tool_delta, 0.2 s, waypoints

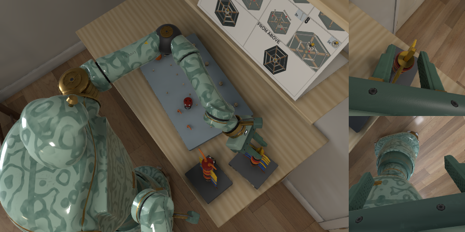R -125 894 71, 0 100 0, 10 0 -99, 110. L 166 979 282, 63 71 -33, -46 -1 -89, 36. Base. Camera 1187, -10 92 39, 99 11 0

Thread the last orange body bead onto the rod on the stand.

R500500500 L489496472500500500507 B500500500
